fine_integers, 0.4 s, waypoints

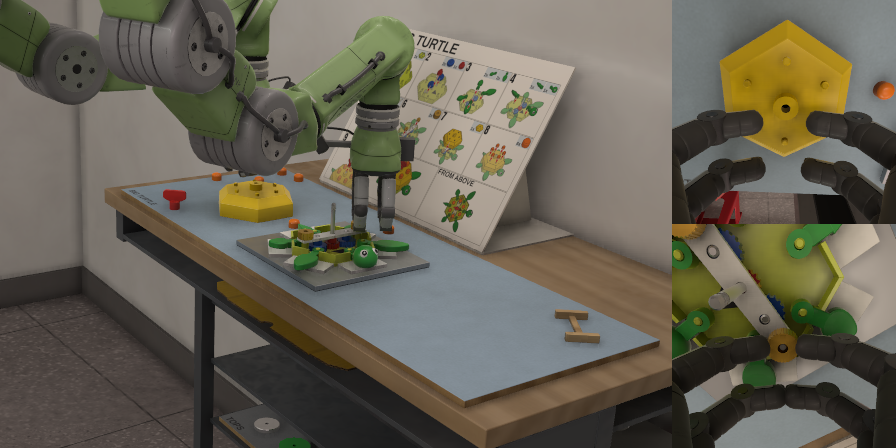R 533 -6 42, 0 0 -100, 56 83 0, 15, tips 19 -16 131, 18 15 131, -18 7 127, -18 -6 127. L 469 232 70, 0 -1 -100, 4 -100 1, 27, tips 19 21 131, 18 -21 131, -18 -20 130, -18 20 130. Base. Camera -344 -1142 522, 55 77 -31, 82 -57 5
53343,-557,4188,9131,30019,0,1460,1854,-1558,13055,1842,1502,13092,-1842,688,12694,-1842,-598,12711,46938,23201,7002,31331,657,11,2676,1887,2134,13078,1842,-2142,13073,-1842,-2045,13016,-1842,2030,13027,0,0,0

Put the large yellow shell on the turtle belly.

52629,-1121,4184,16772,26528,-9,13,1854,-1058,12755,1942,705,12703,-1842,809,12741,-1842,-698,12711,46936,23212,7003,31340,657,16,2660,1877,2134,13077,1842,-2125,13062,-1842,-2028,12986,-1842,2050,13029,6,-7,-1
